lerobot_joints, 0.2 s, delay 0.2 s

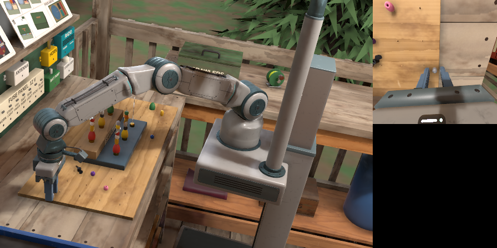R joints -44 64 12 47 -11 70 43, 519 527 29, -1 0 -100, -18 98 0, 27. Torso joints 518. Base. Camera 0 1448 865, 16 -86 -48, -96 -25 14
{"j1.pos": -44.4, "j2.pos": 64.5, "j3.pos": 11.8, "j4.pos": 46.6, "j5.pos": -10.9, "j6.pos": 69.9, "j7.pos": 43.0, "grip.pos": 25, "t1.pos": 518.2, "forward.pos": 0.0, "left.pos": 0.0, "turn_left.pos": 0.0}

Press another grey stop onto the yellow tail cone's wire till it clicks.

{"j1.pos": -44.4, "j2.pos": 64.6, "j3.pos": 11.8, "j4.pos": 46.9, "j5.pos": -10.9, "j6.pos": 69.4, "j7.pos": 43.1, "grip.pos": 25, "t1.pos": 518.2, "forward.pos": 0.0, "left.pos": 0.0, "turn_left.pos": 0.0}
